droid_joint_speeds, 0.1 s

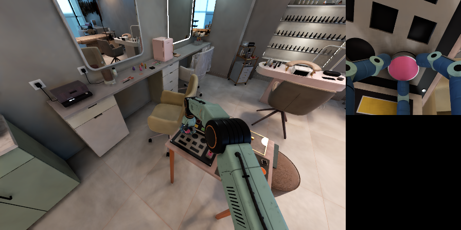R joints -26 59 52 -3 63 -32, 588 297 28, -1 0 -100, 51 86 0, 38, tips 0 -28 146, 24 14 146, -23 13 146. Torso joints 287. Base. Camera 50 235 689, 69 22 -69, 31 -95 0

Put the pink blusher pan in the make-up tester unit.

[0.00, -0.02, 0.00, 0.00, 0.01, 0.00, 0.83, 0.000, 0.000, 0.000, 0.000, 0.000, 0.000, 0.000, 0.000, 0.000, 0.000, 0.000, 0.000, 0.00]
